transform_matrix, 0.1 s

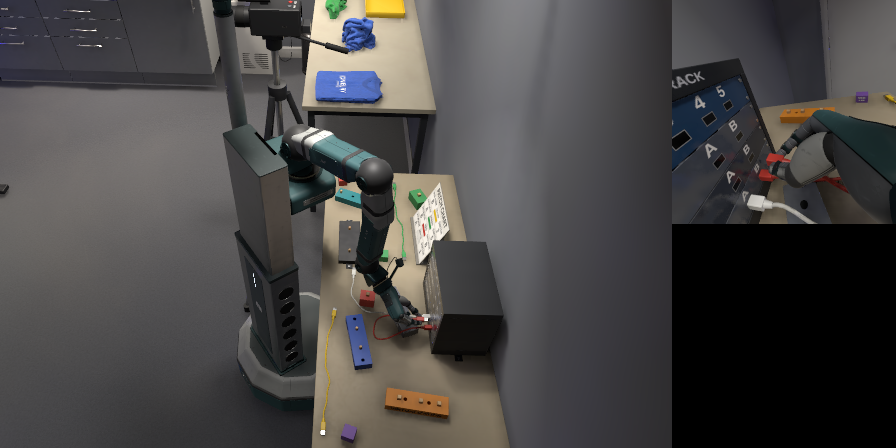R 151 -534 89, 62 -54 -58, -67 -74 -2, 1, tips 16 35 124, 16 57 125, 7 45 63. Base. Camera -560 -1088 1423, 39 56 -73, 83 -56 2
matrix: 0.418 -0.668 0.615 0.151 -0.398 -0.744 -0.537 -0.534 0.817 -0.020 -0.577 0.089; gripper: 0.001; thumb: 0.016 0.035 0.124; index: 0.016 0.057 0.125; middle: 0.007 0.045 0.063
base: 0.000 0.000 0.000

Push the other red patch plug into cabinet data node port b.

matrix: 0.422 -0.658 0.623 0.159 -0.380 -0.753 -0.537 -0.540 0.823 -0.010 -0.568 0.089; gripper: 0.000; thumb: 0.019 0.064 0.111; index: 0.022 0.026 0.108
